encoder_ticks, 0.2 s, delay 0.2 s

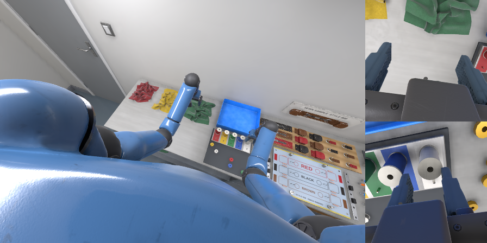R joints 12 19 71 0 -89 -12, 539 -318 911, 1 -1 -100, 0 -100 1, 43. L joints -8 22 96 -2 -107 8, 588 148 1085, 20 0 -98, 0 -100 0, 94. Torso joints 845. Base. Camera 92 23 1752, 44 17 -88, 36 -93 0
2190,2259,2851,2044,1039,1907,43,1954,2300,3142,2029,831,2136,94,845,0,0,2048

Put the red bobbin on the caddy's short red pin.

2145,2081,3092,2049,972,1951,46,1954,2300,3140,2028,832,2136,94,845,0,0,2048
